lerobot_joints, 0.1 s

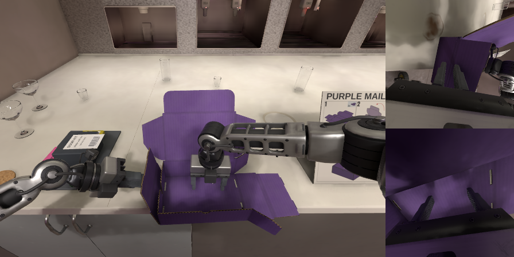R joints 77 19 -101 82 -101 73 -111, 458 -56 15, 1 0 -100, -5 -100 0, 80. L joints 23 56 -41 111 -89 43 -145, 427 132 89, 31 -76 -57, 4 -59 81, 19. Torso joints 475. Base. Head -1 38. Camera 124 -1 511, 79 -1 -62, -2 -100 0
{"right_j1.pos": 76.6, "right_j2.pos": 18.8, "right_j3.pos": -100.9, "right_j4.pos": 82.0, "right_j5.pos": -101.2, "right_j6.pos": 73.3, "right_j7.pos": -110.9, "right_grip.pos": 73, "left_j1.pos": 23.1, "left_j2.pos": 56.2, "left_j3.pos": -41.4, "left_j4.pos": 110.9, "left_j5.pos": -88.7, "left_j6.pos": 43.0, "left_j7.pos": -144.6, "left_grip.pos": 17, "t1.pos": 475.1, "forward.pos": 0.0, "left.pos": 0.0, "turn_left.pos": 0.0, "pan.pos": -0.9, "tilt.pos": 38.2}

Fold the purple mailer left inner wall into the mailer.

{"right_j1.pos": 75.1, "right_j2.pos": 18.7, "right_j3.pos": -101.6, "right_j4.pos": 81.0, "right_j5.pos": -101.5, "right_j6.pos": 71.7, "right_j7.pos": -112.5, "right_grip.pos": 73, "left_j1.pos": 27.6, "left_j2.pos": 52.6, "left_j3.pos": -44.2, "left_j4.pos": 110.1, "left_j5.pos": -95.2, "left_j6.pos": 46.0, "left_j7.pos": -138.3, "left_grip.pos": 18, "t1.pos": 474.1, "forward.pos": 0.0, "left.pos": 0.0, "turn_left.pos": 0.0, "pan.pos": -0.9, "tilt.pos": 38.2}
